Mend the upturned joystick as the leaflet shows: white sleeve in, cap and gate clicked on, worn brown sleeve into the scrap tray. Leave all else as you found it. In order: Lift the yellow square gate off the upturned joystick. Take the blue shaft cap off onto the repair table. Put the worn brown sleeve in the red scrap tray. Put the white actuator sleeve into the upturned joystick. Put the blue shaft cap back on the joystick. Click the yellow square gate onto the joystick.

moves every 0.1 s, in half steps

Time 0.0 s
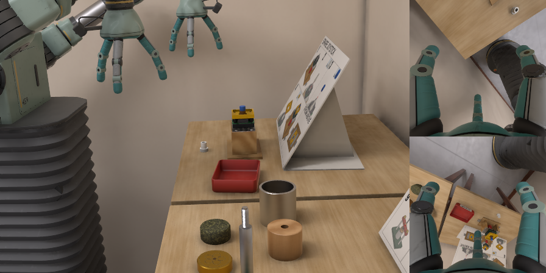C518 R457555530500600500509500600142t500418647i571541647m429541647e410521484 L492555634500600500491500400142t500582647i571459647m429459647e443511683

R498498501 L497498502
B504500500
B513499500
B526497499
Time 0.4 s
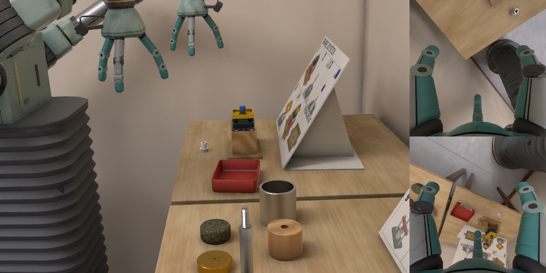C518 R459555530500600500509500600142t500418647i571541647m429541647e412521484 L493554634500600500491500400142t500582647i571459647m429459647e444511682

B536496499
B543496499
B543496499
B538496499
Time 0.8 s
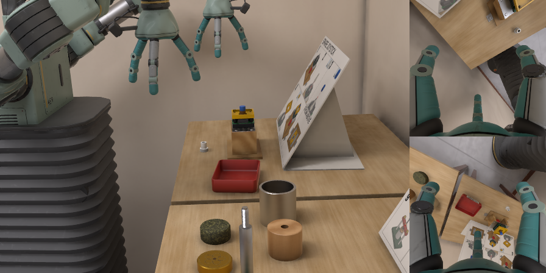C518 R476556526499600500509500600142t500418647i571541647m429541647e428521481 L510556630499600500490500400142t500582647i571459647m429459647e461512678

B528497499
B515499500
hold
hold
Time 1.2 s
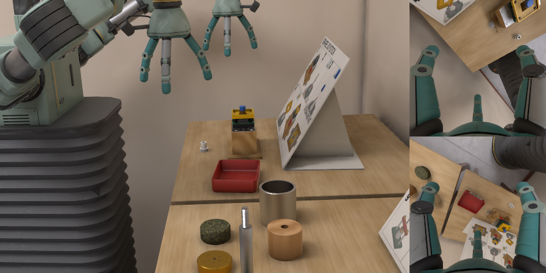C518 R482555525500600500509500600142t500418647i571541647m429541647e434521479 L516555629500600500490500400142t500582647i571459647m429459647e468511678

hold
hold
hold
R503500501
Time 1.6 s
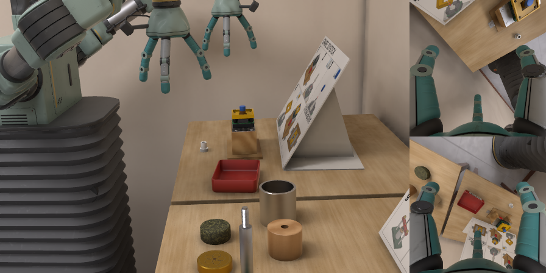C518 R482555525500600500510500600142t500418647i571541647m429541647e434521480 L517555629500600500490500400142t500582647i571459647m429459647e468511677

hold
hold
hold
hold
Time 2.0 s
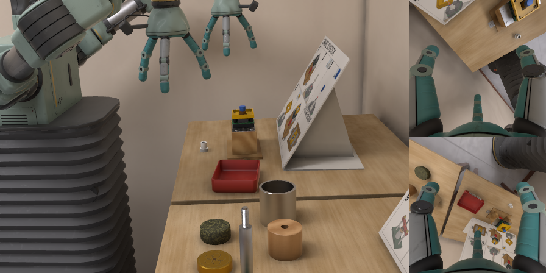C518 R482555525500600500509500600142t500418647i571541647m429541647e434521479 L516555629500600500490500400142t500582647i571459647m429459647e468511678

hold
Rt500502500i499499500m501499500 L500504488t500498500i498501500m502501500
Rt500510500i492495500m508495500 L501510474t500490500i491505500m509505500
Rt500512500i490494500m510494500 L503520445500498500500t500488500i490506500m510506500
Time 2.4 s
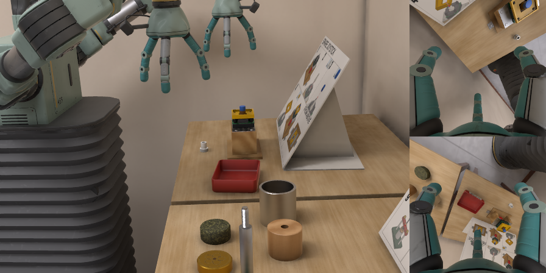C518 R482555525500600500510500600141t500422647i568539647m432539647e434521479 L517556627500600500490500400141t500579647i568461647m432461647e468512677

Rt500511500i491495500m509495500 L508532419500496500500t500489500i490506500m510506500
Rt500507499i491495499m509495499 L510542394500494500500t500493500i491506500m509505500
Rt500506500i491495500m509495500 L513550379t500494500i490506500m510506500
Rt500505500i491495500m509495500 L514552372499494498500t500495500i490505500m510506500
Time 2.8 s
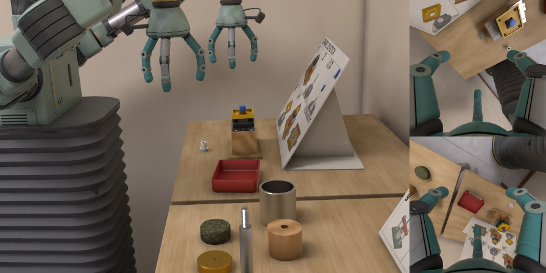C518 R482555525500600500510500600111t500435647i554531647m446531647e434521480 L519562611499600501493500400109t500565647i553469647m446469647e473515665

Rt500506500i490494500m510494500 L513554370499494498500t500494500i490505500m510506500
Rt500507500i490494500m510494500 L514554372499494498500t500493500i490505500m510505500
Rt500508500i490494500m510494500 L512554377t500492500i496502500m504502500
Rt500508500i490494500m510494500 L510558397t500492500i496503500m504502500
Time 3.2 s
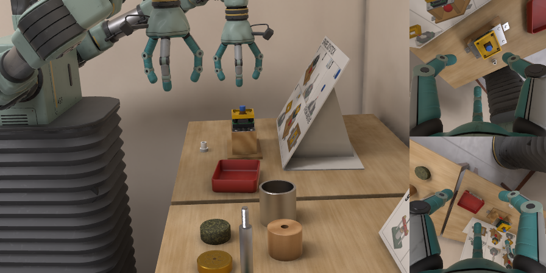C518 R482555525500600500510500600088t500443647i543525647m457525647e434521479 L522571591500600500496500400090t500557647i544474647m456474647e476521647

Rt500508500i490494500m510494500 L507562424499498498500t500492500
Rt500508500i489494500m511494500 L503556454t500500499i494504499m506504499
Rt500508500i489494500m511494500 L501544478t500490499i481511496m519511496
Rt500511500i489494500m511494500 L499524494t500497500i500499500m499500500
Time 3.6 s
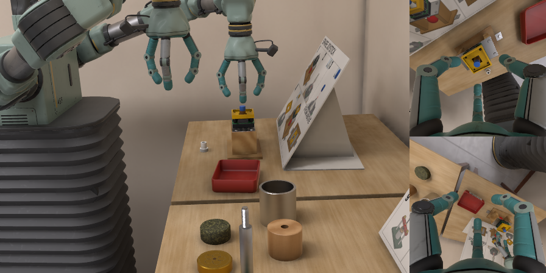C518 R482555525500600500509500600062t500453647i531518647m469518647e435521480 L523579583500600500497500400068t500549646i534481645m467481645e477527637

Rt500512500i489494500m511494500 Li505497501m495497501
Rt500512500i490494500m510494500
Rt500512500i495497500m505497500
Rt500512500i496498500m504498500 L497498502
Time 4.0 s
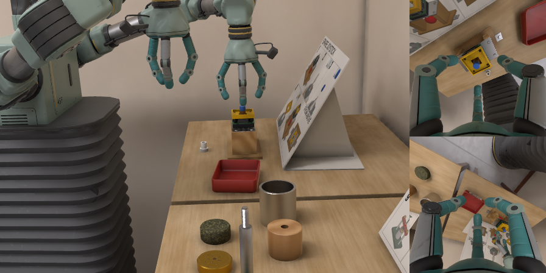C518 R482555525500600500509500600038t500467647i521512647m479512647e434521480 L523580583500600500497500400080t500549647i542476647m458476647e478528637

Rt500507500i498499499m502499499
Rt500507497i488493495m512493495
Rt500503500i499499500m501499500
R496496505t500506498i494497497m506497497 L496496505
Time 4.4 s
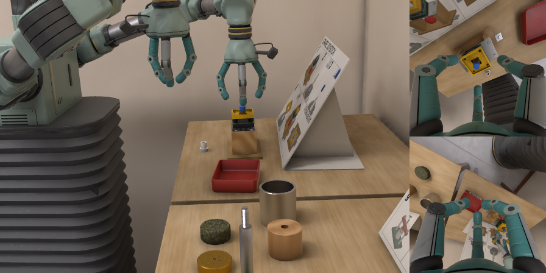C518 R482555525500600500510500600023t500476646i515509645m485509645e434521480 L523581583500600500497500400081t500549647i542476647m458476647e478528637

R496494505t500498501i505503502m495503502 L494496506
Rt500501501
hold
hold
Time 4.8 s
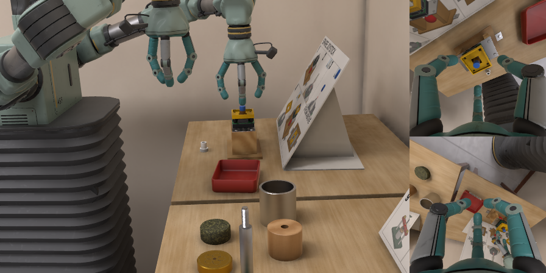C518 R482555525500600500509500600027t500478647i519511646m481511646e434520480 L522580583500600500497500400081t500549647i542476647m458476647e478528638

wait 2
L498508501
L498522501
L498542501
L499554503
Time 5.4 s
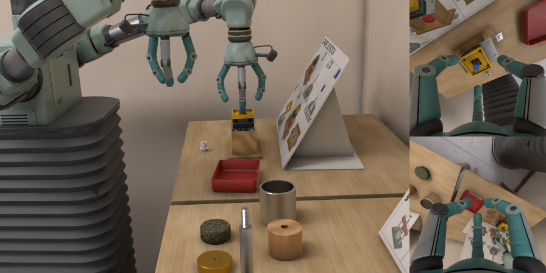C518 R482555525500600500510500600028t500478647i519511646m481511646e434520480 L523583583500600500497500400081t500549647i542476647m458476647e478529638

L498552504
L498540504
L497524502
hold
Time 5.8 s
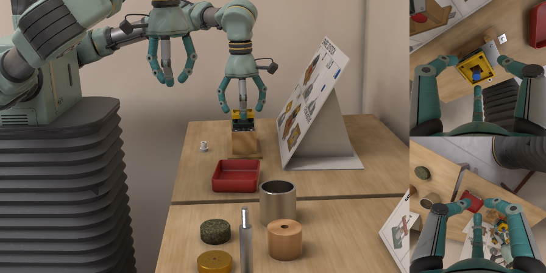C518 R482555525500600500510500600028t500478647i519511646m481511646e434520480 L523590583500600500497500400081t500549647i542476647m458476647e480534640

L497502502
Lt500496500i496502500m504502500
Lt500495500
Lt500495500i496503500m504503500
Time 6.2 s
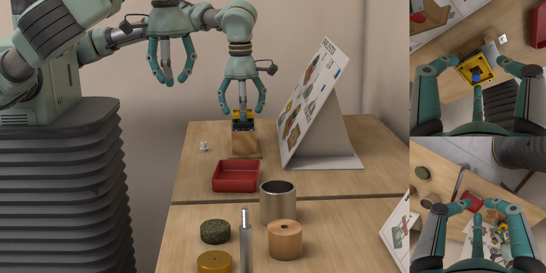C518 R482555525500600500509500600028t500478647i519511646m481511646e434520480 L523591583500600500497500400078t500547647i541476647m459476647e480534640

Lt500495500i496503500m504503500
L497498502t500495500i496503500m504503500
Lt500495500i495503500m505502500
Lt500495500i495503500m505502500
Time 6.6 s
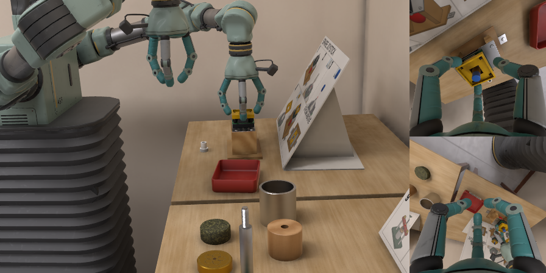C518 R482555525500600500510500600028t500478647i519511646m481511646e434520480 L523591583500600500497500400066t500540647i536480647m464479647e480534640

Lt500494500i499500500m501500500
Lt500494500
Lt500494500
Lt500494500
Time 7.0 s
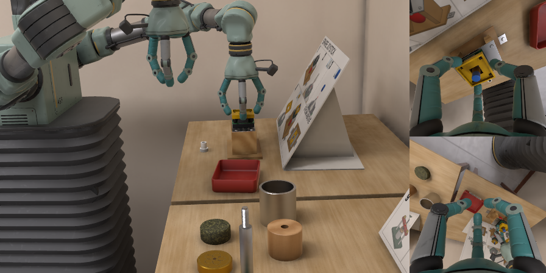C518 R482555525500600500509500600028t500478647i519511646m481511646e434520480 L523591583500600500497500400062t500534647i536480647m464479647e480534640

Lt500494500
L498498504t500494498i491505498m509505498
Lt500488495i482511494m518511494
Lt500483493i475515491m525514491
Lt500483493i476513492
L498496504i477511492m523511492
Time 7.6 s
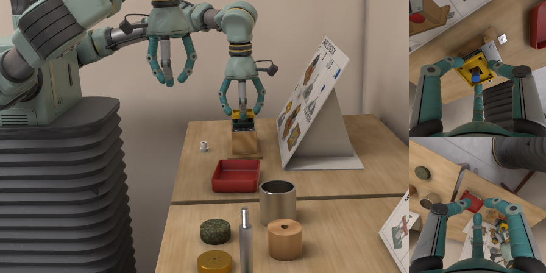C518 R482555525500600500510500600028t500478647i519511646m481511646e434520480 L523591583500600500497500400055t500530646i534482646m466482646e480534640

L498492504
L498488504
L498486504
L498482504
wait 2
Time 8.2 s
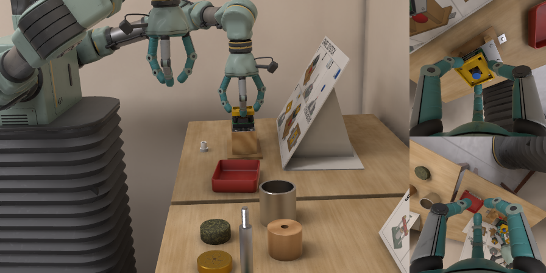C518 R482555525500600500509500600028t500478647i519511646m481511646e434520480 L523589583500600500497500400055t500529646i534481646m466481646e480533640

hold
hold
hold
Li476511492m524510492
L495494503t500487495i479509494m521508494
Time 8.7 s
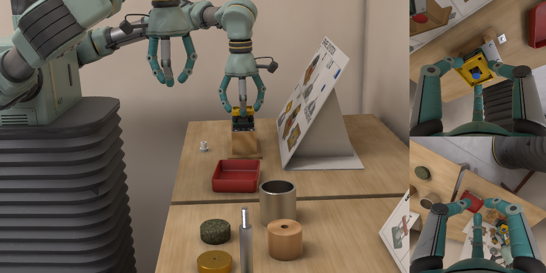C518 R482555525500600500510500600028t500478647i519511646m481511646e434520480 L523589583500600500497500400055t500529646i534481646m466481646e479533639

L495488503t500488496i481508495m519507495
R501500509 L496480500t500490496i482507495m517507495
R508502518 L496470500t500491497i483507496m516507496
R522510538500498500500 L496464500i484506496m516506496
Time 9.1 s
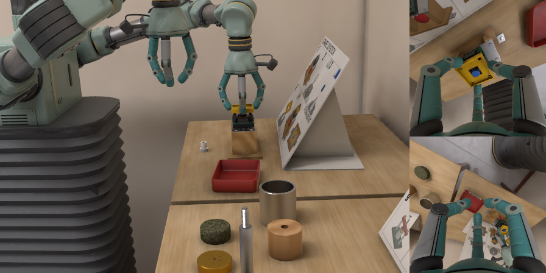C518 R482555526500600500510500600028t500478647i519511646m481511646e435521480 L522587583500600500497500400056t500529646i534481647m466480646e479532639

R540520565 L497458502t500492497m515506496
R556530588500496500500 L498458517
R567536604 L498458540t500492498i485506496
R574540612499496498500 L498466575e503486565
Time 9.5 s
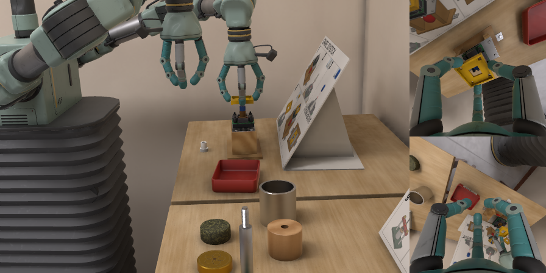C518 R490559536499600500508500600028t500478647i519511646m481511646e444522488 L522581584500600500497500400056t500529646i534480647m466480646e478528639

R576540615499496498500 L497476610t500493498i485505496m515505497
R577542617 L496486636
R577542617500496500500 L495494651
R576542615502496499500 L494496656
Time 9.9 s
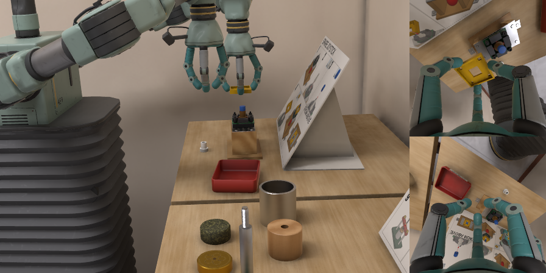C518 R502566554499600500506500600028t500478647i519511646m481511646e457525504 L522578602501600500497500400056t500529646i534480647m466480647e478526658

R576542615 L495498655
R575540614501496497500 L496498648
R574542612 L496498632
R567542604 L496498609
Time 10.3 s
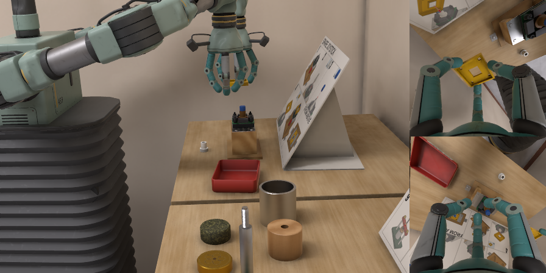C518 R514572572499600500504500600028t500478647i519511646m481511646e466528522 L522579625501600500497500400056t500529646i534480647m465480647e475526678

R558544589 L495498579
R543542565 L496496549
R525536539 L495496524
R512528516
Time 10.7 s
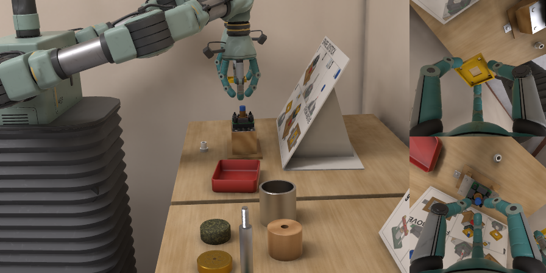C518 R522579584499600500504500600028t500478647i519511646m481511646e470532538 L522579636500600500497500400056t500529646i534480647m465480647e472525685

hold
hold
L497498499
R496498500
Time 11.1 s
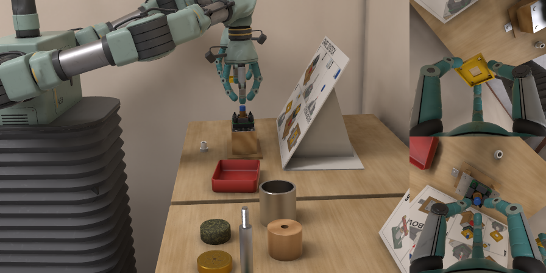C518 R523581584500600500504500600028t500478647i519511646m481511646e470534538 L522579636500600500497500400056t500529646i534480647m465480647e472525686

hold
hold
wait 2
R497498495 L497496495
R496498493 L499496494
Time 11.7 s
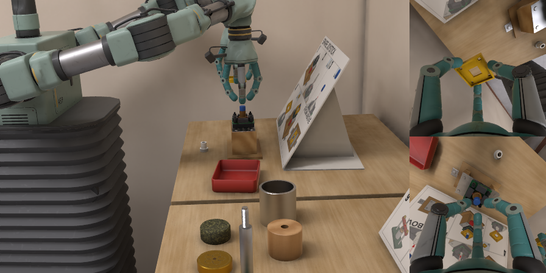C518 R523581585500600500504500600028t500478647i519511646m481511646e470534538 L522579636500600500497500400056t500529646i534480647m465480647e472525686

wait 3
L496498498
hold
hold
R496506498
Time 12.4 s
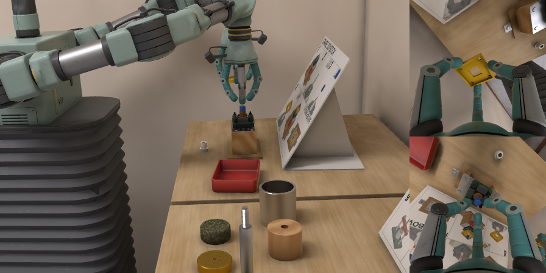C518 R523581584500600500504500600028t500478647i519511646m481511646e470534538 L522579635500600500497500400056t500529646i534480647m465480647e472525685

R495518499
R495528499 Lt500494498i484505496m516505496
R495530499
R496524498
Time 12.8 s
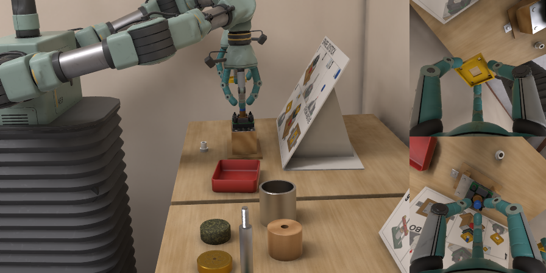C518 R522585584500600500504500600028t500478647i519511646m481511646e470536537 L522579635500600500497500400056t500529646i534480647m465480647e472525685

hold
R496506498
Rt500501500
Rt500505500i496498500m504498500
